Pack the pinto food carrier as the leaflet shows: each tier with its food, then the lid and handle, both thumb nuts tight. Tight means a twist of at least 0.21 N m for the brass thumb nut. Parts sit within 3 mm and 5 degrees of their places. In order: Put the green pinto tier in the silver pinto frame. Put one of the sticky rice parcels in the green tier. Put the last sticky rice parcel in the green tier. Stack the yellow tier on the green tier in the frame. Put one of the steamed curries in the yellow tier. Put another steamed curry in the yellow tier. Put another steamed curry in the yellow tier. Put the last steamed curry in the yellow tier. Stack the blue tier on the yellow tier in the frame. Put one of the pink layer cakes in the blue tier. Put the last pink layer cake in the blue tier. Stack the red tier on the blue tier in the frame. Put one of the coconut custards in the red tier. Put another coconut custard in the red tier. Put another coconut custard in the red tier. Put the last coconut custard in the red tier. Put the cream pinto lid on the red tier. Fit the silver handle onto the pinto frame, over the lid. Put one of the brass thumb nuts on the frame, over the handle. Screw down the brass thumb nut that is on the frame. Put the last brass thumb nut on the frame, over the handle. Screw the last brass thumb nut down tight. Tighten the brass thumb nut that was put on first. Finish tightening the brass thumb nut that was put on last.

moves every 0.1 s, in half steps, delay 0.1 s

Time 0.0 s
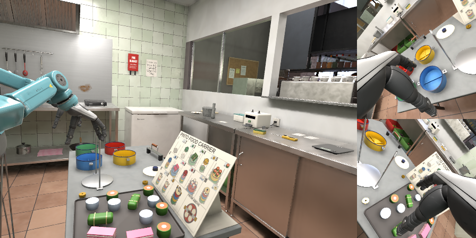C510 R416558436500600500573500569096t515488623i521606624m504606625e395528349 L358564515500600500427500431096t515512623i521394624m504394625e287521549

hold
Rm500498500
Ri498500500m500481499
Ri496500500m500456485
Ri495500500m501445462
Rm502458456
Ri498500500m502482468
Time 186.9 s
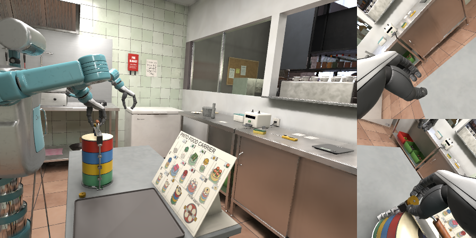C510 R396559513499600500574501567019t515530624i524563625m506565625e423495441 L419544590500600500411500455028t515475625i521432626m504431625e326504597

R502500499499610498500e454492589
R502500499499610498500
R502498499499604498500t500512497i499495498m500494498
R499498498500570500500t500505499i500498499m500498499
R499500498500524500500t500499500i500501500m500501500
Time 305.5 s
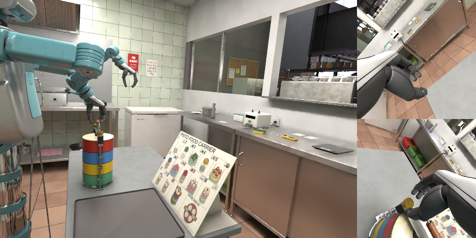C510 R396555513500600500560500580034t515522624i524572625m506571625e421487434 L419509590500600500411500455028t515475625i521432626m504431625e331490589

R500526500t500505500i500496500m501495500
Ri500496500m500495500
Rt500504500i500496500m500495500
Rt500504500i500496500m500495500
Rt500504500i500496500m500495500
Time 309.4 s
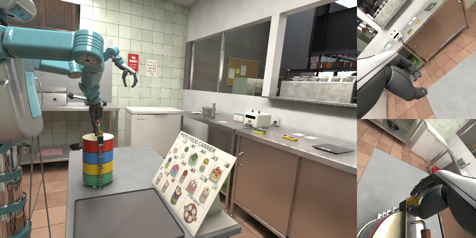C510 R396560513499600499522501598021t515530624i524565625m506566625e422483429 L419509590500600500411500455028t515475625i521432626m504431625e331490589

R502500499502612499500t502508498i499496499m500493498e485556552
R501500502502612499500t504510498i499494499
R499498502499612498500t505512497i499493498
R497498503499612498500t508513496e458544588
R497498505499612498500i498493498
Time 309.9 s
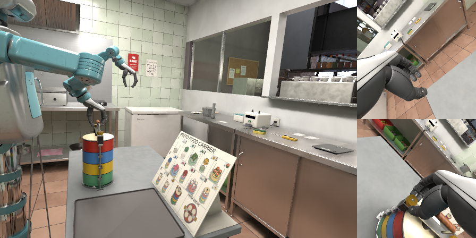C510 R396560512499600500594501534017t512530623i524565625m506561624e416496446 L419509589500600500411500455028t515475625i521432626m504431625e331490589

R500498506499612498500t509515496i498491498m500496499e449534578
R499500504499608498500i498492498e453522569
R499498504499572498500t512515496
R500498506499530498500i498491497
R504498505
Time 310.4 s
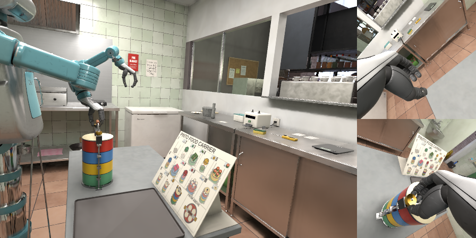C510 R396559512499600499594500465014t512532623i523565625m506558624e407502459 L419509590500600500411500455028t515475625i521432626m504431625e331490589

Rt509512496i499490497m500498499
hold
Rt507510497i499492498
R500498506t503504499i499497499m499500500
R498498507502498499500t500499500i500501500m500501500e499490504
R498500507502462499500i500501500m500502500e514488484
R500500506502418499500t501498500i500501500m501503500e532486458
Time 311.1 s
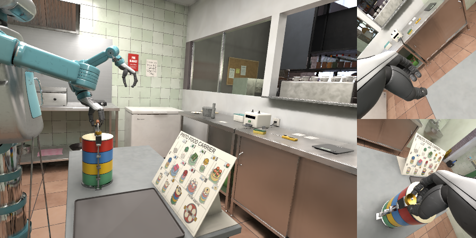C510 R396559513500600500595500468016t513531623i524567625m506558623e406502460 L419509590500600500411500455028t515475625i521432626m504431625e331490589

R499500504500394500500t501497500i500501499m500503500
R497498505501388502500t500496500i499501499m500504500
R498498507501388502500t500497500m501506501e545452423
R498498509502388501500i499499500m501507502
R496498507502388501500m501507502e530452421
